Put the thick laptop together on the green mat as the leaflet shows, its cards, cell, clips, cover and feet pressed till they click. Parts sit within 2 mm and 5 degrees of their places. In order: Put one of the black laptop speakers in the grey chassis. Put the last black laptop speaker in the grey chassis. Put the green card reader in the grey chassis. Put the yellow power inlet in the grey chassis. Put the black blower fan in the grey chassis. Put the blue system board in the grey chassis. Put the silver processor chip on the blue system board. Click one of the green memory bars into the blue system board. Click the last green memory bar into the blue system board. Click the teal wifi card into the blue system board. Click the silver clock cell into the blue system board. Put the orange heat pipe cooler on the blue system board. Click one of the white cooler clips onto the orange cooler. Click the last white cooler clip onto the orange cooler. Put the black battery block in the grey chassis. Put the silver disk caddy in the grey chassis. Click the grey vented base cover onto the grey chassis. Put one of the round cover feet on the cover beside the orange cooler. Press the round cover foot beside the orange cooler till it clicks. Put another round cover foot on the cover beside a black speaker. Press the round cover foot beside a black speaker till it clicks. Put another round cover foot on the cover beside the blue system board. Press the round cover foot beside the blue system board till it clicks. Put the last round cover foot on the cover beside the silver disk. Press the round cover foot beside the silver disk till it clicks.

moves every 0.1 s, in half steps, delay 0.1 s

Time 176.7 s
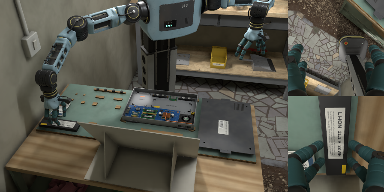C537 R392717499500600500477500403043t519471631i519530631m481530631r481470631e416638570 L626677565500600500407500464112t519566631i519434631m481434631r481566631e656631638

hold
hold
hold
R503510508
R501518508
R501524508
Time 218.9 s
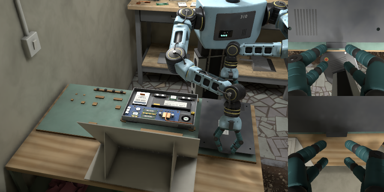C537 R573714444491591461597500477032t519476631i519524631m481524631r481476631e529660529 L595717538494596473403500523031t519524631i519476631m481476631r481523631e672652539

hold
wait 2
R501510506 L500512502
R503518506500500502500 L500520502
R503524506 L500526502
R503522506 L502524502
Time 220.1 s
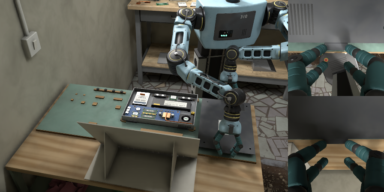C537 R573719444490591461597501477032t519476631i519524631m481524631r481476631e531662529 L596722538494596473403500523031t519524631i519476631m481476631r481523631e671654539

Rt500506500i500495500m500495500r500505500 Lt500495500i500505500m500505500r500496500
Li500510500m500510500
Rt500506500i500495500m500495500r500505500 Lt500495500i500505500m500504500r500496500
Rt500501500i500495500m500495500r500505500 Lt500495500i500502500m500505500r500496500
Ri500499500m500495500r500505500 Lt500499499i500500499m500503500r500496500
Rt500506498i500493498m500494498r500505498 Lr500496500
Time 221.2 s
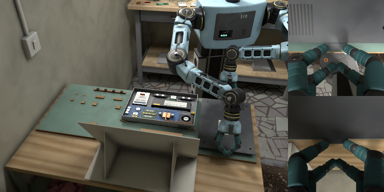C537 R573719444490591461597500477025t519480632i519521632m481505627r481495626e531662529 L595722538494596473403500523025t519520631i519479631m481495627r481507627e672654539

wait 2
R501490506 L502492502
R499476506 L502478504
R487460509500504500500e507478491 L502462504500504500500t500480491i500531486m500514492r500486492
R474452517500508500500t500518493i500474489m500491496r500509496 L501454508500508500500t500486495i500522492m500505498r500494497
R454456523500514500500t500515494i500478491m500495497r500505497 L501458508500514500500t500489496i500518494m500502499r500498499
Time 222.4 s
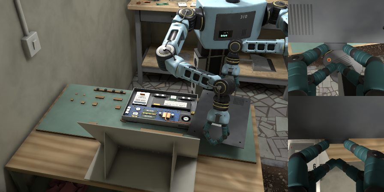C537 R559710450484591462592500462025t519481631i519521632m481505627r481494627e519658532 L596713539489596474408500539025t519519631i519478631m481495627r481508627e674649539

R395500557500536500500 L498500500500536500500
R390500561500538500500 L496500496500538500500t500489497i500518494m500503499r500497499
R386500568502540500500 L495502492500540500500
R387500572502540500500 L493502489500540500500
R389500574502540502500 L490502485500540500500
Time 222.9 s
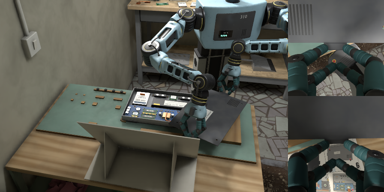C537 R536709461475591467579499439025t518481631i519521632m481505627r481494627e503658542 L595713538483596478421500562025t519519631i519478632m481495627r481508628e677647539

R393502577502540502500e453486547 L488500483500538500500t500488496i500520493m500505498r500495498
R395502579500542502500e456482547 L484500480500540500500t500486495i500523491m500508496r500492496
R398500583500542500500 L482500478500540502500t500489497i500518494m500503499r500497499
R402500584502542500500 L477500476500540502500t500487495i500521492m500506497r500494497
R404500586502540500500 L475500474500538502500t500488496i500520493m500504498r500495498
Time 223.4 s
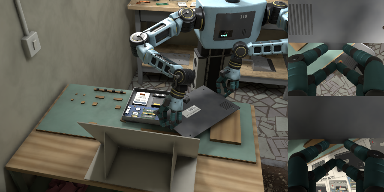C537 R513709477467591476558500418025t518481631i519521632m481505627r481494627e489654556 L591713533478596485443500582025t519519631i519478632m481495627r481508628e678646539

R408500588502540500500 L471500471500538500500
R411500589502540500500 L467500469500540500500
R415500593500540500500 L463500468500540500500t500486494i500523491m500507496r500492496
R417500593500540500500 L461500468498540502500t500484493i500526489m500510494r500489494
R423502594500540500500 L456502466498540502500t500482493i500529488m500513493r500487493
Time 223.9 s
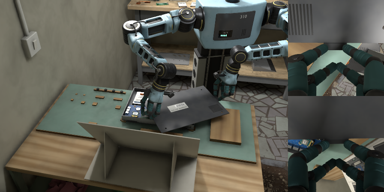C537 R493709496461591487532500405025t518481631i519522632m481505627r481494627e480646572 L584713526474596492468499595025t519519631i519478632m481495627r481507627e674646539

R427502594502540500500 L452502467498540502500t500480491i500532485m500515491r500484491
R431502595502540500500 L450504465500540500500t500478490i500534483m500517489r500482489
R435502593502540500500 L446502465500538500500
R443502588500538500500 L446502467500536500500
R450504581500534500500 L447502471498534502500
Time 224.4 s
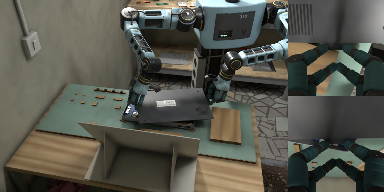C537 R477710515459591499503500400025t518481631i519522632m481505627r481494627e477637587 L574713518473596500497499600024t519519631i519478632m481496626r481506627e664648538

R457504575500530500500 L451504475498530502500
R464502566500526500500e502496516 L456502478498528502500
R471504555500524500500e499502514 L460504482498522502500
R477504547500520500500 L467504487498520500500
R484508536500514500500 L475508492498514500500
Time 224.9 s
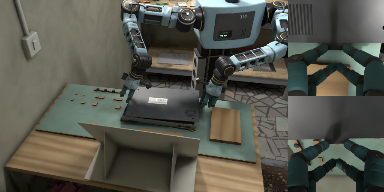C537 R469711529460591507483500402025t518481631i519522632m481505627r481494627e478630597 L564714512473596505517499598024t519519631i519478632m481496626r481506627e651651539

R491510527500510500500 L483510496500510500500
hold
R501504508
hold
hold
R505502506 L505502508
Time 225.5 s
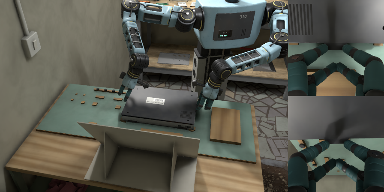C537 R467712533460591510477500403025t518481631i519522632m481505627r481494627e478629600 L560715511474596507523499597024t519519631i519478632m481496626r481506627e645652541

R505506508 L505504510
R505506508 L505506510
R505506506 L505508508
R504508504 L503508506
R502510504 L503510506
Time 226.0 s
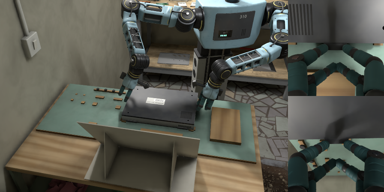C537 R467713534460591510477500403025t518481631i519522632m481505627r481494627e479629600 L561717511474596507523499597024t519519631i519478632m481496626r481506627e645652541

R502510504 L503510506
R502512504 L503510506
R502514504 L502512504
R502516504 L502516504
hold
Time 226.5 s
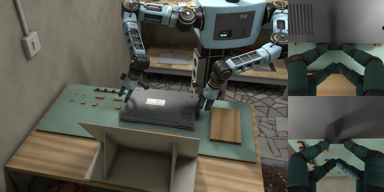C537 R467715534460591509477499403025t518481631i519522632m481505627r481494627e478629599 L561718511473596506523500597024t519519631i519478631m481496626r481506627e645653541

hold
R502508502 L502508504
R502502502 L502504504
hold
hold
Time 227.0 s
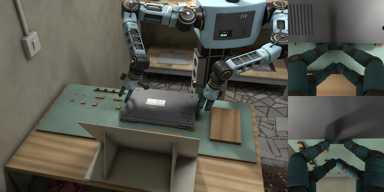C537 R467715534460591509477499403025t518481631i519522632m481505627r481494627e478629599 L561718511473596506523500597024t519519631i519478631m481496626r481506627e645653541

R502502502502500500500 L503504506
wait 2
R502500502t500522490i500466483m500484490 L503502506m500516490r500483490
Rt500516493i500473489m500491495r500509495 L503500506t500484494i500526489m500509495r500490495
Rt500504498i500489497m500507502r500494502 Lt500496498i500511496m500493502r500505501
Rt500496500i500501499m500517504r500483504 Lt500504500i500499500m500482505r500516504
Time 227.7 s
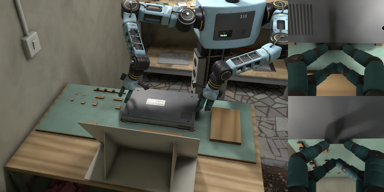C537 R467715534460591509477500403025t518481631i519522631m481505627r481494627e478629599 L561718511473596506523500597025t518519631i519478631m481496626r481507627e645653541

R502500504t500495500i500503500m500518504r500482504 L503500506t500505500i500497500m500481504r500517504
Ri500504500r500487503 Lt500505501
Ri500503500 Li500497500m500493501
R500500504 Lt500501500
Li500499500
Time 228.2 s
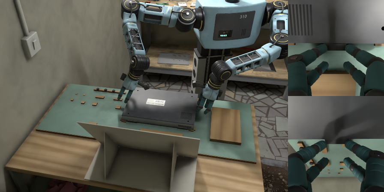C537 R467715534460591510477500403032t518476631i519524631m481523631r481477631e478629599 L561718511473596507523500597032t518524631i519476631m481477631r481523631e645653541

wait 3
R502498504 L504500504i500501500
hold
hold
L505500506
L505500506
hold
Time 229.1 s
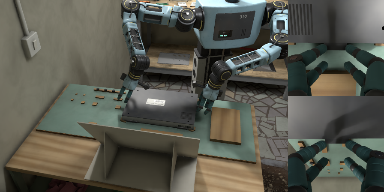C537 R467714534460591510477500403033t518476631i519524631m481524631r481477631e478629599 L561718511474596507523499597032t518524631i519476631m481476631r481524631e645653541

hold
R500498504 L511478505i500499500
R502494504 L521456506
R502490504 L547436507
R502488504 L575434508
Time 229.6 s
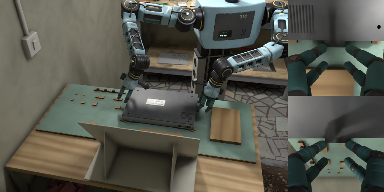C537 R467714534460591510477500403033t518476631i519524631m481524631r481477631e478629599 L562713511473596507523500597032t518525631i519476631m481476631r481524631e647651540

R500488504 L598436510
R500490504 L605440509
R500490504 L610442511
R500490504 L606444511
R500490504 L592454511
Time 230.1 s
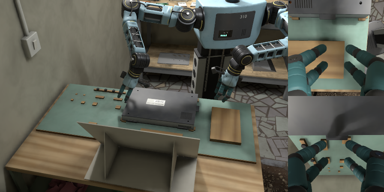C537 R468712534460591510477500403033t518476631i519524631m481524631r481477631e479629600 L582700513473596506523501597033t518525631i519476631m481476631r481524631e667645538

R500490504 L571464509
L545480507
hold
hold
hold
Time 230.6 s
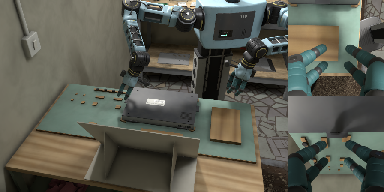C537 R467710534460591510477500403033t518476631i519524631m481524631r481477631e479628601 L594694514473596506523500597033t518525631i519476631m481476631r481524631e680641540

hold
hold
R495492509t500502499i500497499m500497499r500504499
R484486518500500498500t500509498i500487496m500486496r500514496
R463486534497500494500t500503500i500496499m500495499r500505499
R441494550497500492500t500509498i500486496m500486496r500514495
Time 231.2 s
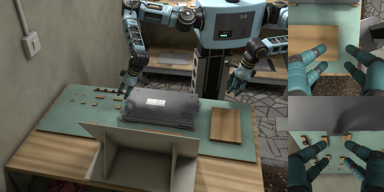C537 R467709534461591510477501403026t518479630i519521630m481520630r481481630e479627602 L594694514474596507523499597033t518525631i519476631m481476631r481524631e680641540

R421502568497500490500t500501500i500499500m500499500r500501500
R409508578497500488500t500508498i500489497m500489497r500510497
R402514582497500486500t500496502i500507503m500508503r500491503e509498531
R400520583497500486500
R400526585497500486500r500490503
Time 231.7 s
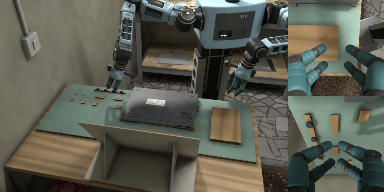C537 R451709547468594508477500403009t518486629i519511628m481510628r481490628e483622613 L594694514474596507523499597033t518525631i519476631m481476631r481524631e680641540

R404530582497500488500
R411532577497500488500
R421532568497500490500
R439528554497500492500
R456522539
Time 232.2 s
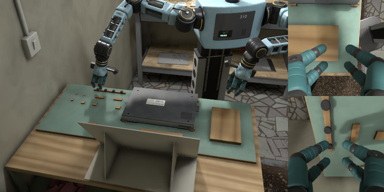C537 R431716563478597506477501403023t518480631i519519631m481519631r481480631e483625617 L594694514474596507523500597033t518525631i519476631m481476631r481524631e680642540

R476512523
hold
hold
hold
R502510504
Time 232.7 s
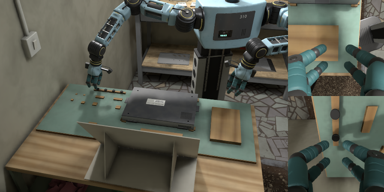C537 R425719568480598505477500403023t518480631i519520631m481520631r481480631e483627616 L594694514474596507523499597033t518525631i519476631m481476631r481524631e680642540

R502518504
R502524504
R502524502
R502518502
R502514502
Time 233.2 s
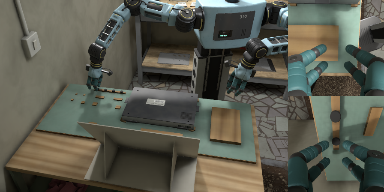C537 R425722568480598505477500403023t518480631i519520631m481520631r481480631e482628615 L594694514474596507523499597033t518525631i519476631m481476631r481524631e680642540

hold
hold
hold
Rt500505500i500496500m500495500r500504500
hold
Rt500505500i500496500r500504500
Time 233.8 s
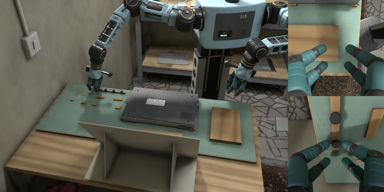C537 R425724568480598505477500403019t518483631i519518631m481518631r481482631e482629614 L594694514474596507523499597033t518525631i519476631m481476631r481524631e680642540

Rt500504500i500496500m500496500r500504500
Rt500501500i500499500m500499500r500501500
Rt500503498i500495498m500495498r500504498
Rt500505497i500492497m500493497r500506497
Rt500505498r500506498
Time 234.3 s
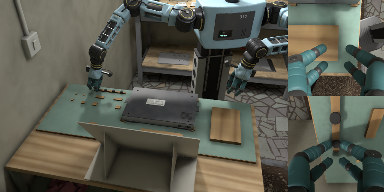C537 R425724568480598505477500403013t518486631i519515631m481512630r481487630e482629614 L594694514474596507523499597033t518525631i519476631m481476631r481524631e680642540

Rt500505499r500505499
hold
Rr500501500
Ri500492497
hold
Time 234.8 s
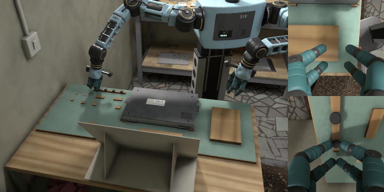C537 R425724568480598505477500403012t518487631i519515631m481508628r481492628e482629614 L594694514474596507523499597033t518525631i519476631m481476631r481524631e680642540

R502492502
R502480502
R512470497
R529470487
R551474469
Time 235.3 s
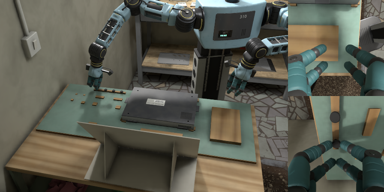C537 R426720567480598505477500403012t518487631i519515630m481508628r481492628e482628615 L594694514474596507523499597033t518525631i519476631m481476631r481524631e680642540

R576480452e497494488
R596482438
R609484429
R613482426
R617482424
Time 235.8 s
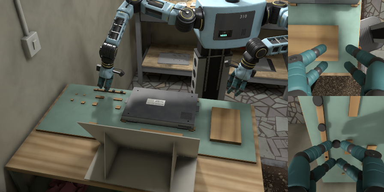C537 R443716555479598505477500403012t518487631i519515630m481508628r481492628e484624616 L594694514474596507523499597033t518525631i519476631m481476631r481524631e680641540

R617484424 L502500504
R617486424
R617488424
R617490424
R617492424
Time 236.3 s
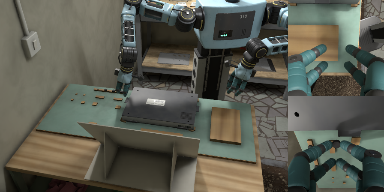C537 R468712539479598505477500403012t518487631i519515630m481508628r481492628e481625609 L594694514474596507523499597033t518525631i519476631m481476631r481524631e680641540

R617492426
R617494426
R619494424
R617496424
R619498424
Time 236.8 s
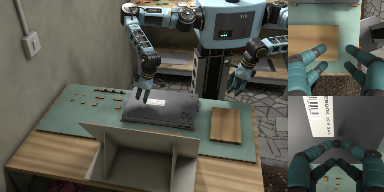C537 R492711522479598505477500403012t518487631i519515630m481508628r481492628e477633593 L594694514474596507523500597033t518525631i519476631m481476631r481524631e680641540

R617500424
R619500424
R617502424e553572364
R617504426e565560367
R613506428e574552376
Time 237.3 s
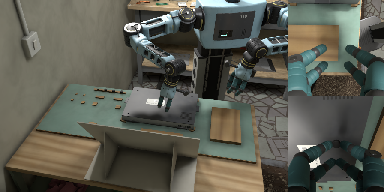C537 R517711505480598506476501403012t518487631i519515630m481508628r481492628e482648569 L594694514474596507523500597033t518525631i519476631m481476631r481524631e680641540

R604508435
R587510447
R562512461
R540512478
hold
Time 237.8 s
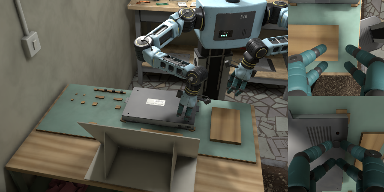C537 R536712492479598506477501403012t518487631i519515630m481508628r481492628e494656550 L594694514474596507523499597033t518525631i519476631m481476631r481524631e680641540

hold
hold
hold
R500506504
R500512504
R500512504
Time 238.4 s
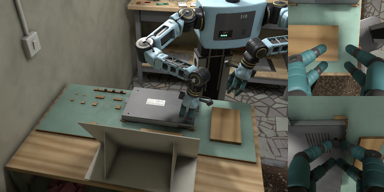C537 R537714491480598505477500403012t518487631i519515630m481508628r481492628e496657548 L594694514474596507523499597033t518525631i519476631m481476631r481524631e680641540

R502510504
hold
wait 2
R500500504t500504499i500494498
Rt500501500i500498500
Rt500499500i500501500m500501500r500499500
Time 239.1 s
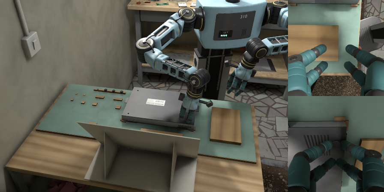C537 R537715491480598505477500403012t518487631i519515631m481508628r481492628e496657548 L594694514474596507523499597033t518525631i519476631m481476631r481524631e680641540

Rt500497500i500503500m500503500r500497500
Rr500497500
hold
Ri500499500
R502494504t500499500m500501500
R502490504
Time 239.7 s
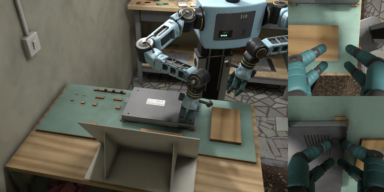C537 R537715491480598505477500403018t518484631i519518631m481510628r481489629e496657548 L594694514474596507523499597033t518525631i519476631m481476631r481524631e680641540

Rt500499500m500502501r500498501
Rm500504502r500496502
R500498504i500501500m500505502r500495502
Rm500505502r500495501
Rr500497501
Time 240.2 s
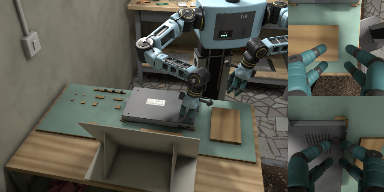C537 R537714491480598505477500403018t518483631i519517631m481514630r481486630e496657548 L594694514474596507523499597033t518525631i519476631m481476631r481524631e680641540

hold
Rt500505500i500496500m500496500r500504500
Rm500496500r500504500
R500502504t500505500i500496500m500496500r500504500
Rt500505500i500496500m500496500r500504500
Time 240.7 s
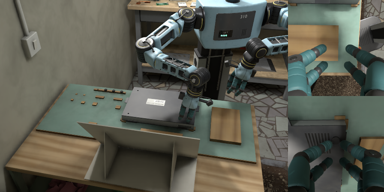C537 R537714491480598505477500403011t518487631i519514631m481513631r481486631e496657548 L594694514474596507523499597033t518525631i519476631m481476631r481524631e680641540

Rt500505500i500496500m500496500r500504500
Rt500505500i500496500m500496500r500504500
R502500504t500505500i500496500m500496500r500504500
Ri500496500m500496500r500504500
Rt500501500i500496500m500496500r500504500
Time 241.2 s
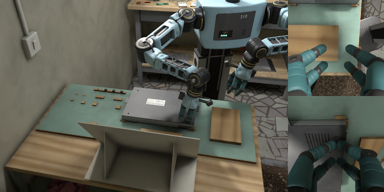C537 R537714491480598505477500403000t518494631i519509631m481508631r481492631e496657548 L594694514474596507523499597033t518525631i519476631m481476631r481524631e680641540

Rt500502499i500497500m500498500r500502500
R500504502t500505498i500495498m500496498r500504498
R500508504t500507497i500492496m500493496r500507496
R500512504
R500518504
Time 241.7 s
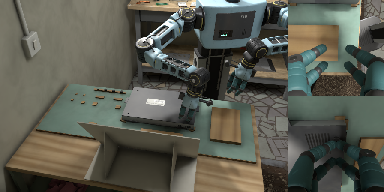C537 R537714491480598505477500403000t518494632i519508631m481506630r481494630e496657548 L594694514474596507523500597033t518525631i519476631m481476631r481524631e680641540

R500520502
R500520502500498500500
R500512502
R500504502
R500500502
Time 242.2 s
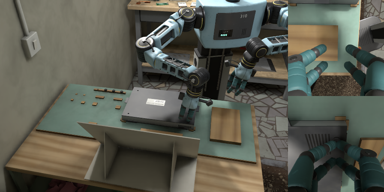C537 R537714492480598504478500403000t518494631i519509631m481506630r481494630e496657548 L594694514473596507523500597033t518525631i519476631m481476631r481524631e680641540

hold
Ri500492497
hold
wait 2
R499488506t500505498i500494498m500495498r500505498
R491478511t500498499i500501499m500503500r500497500
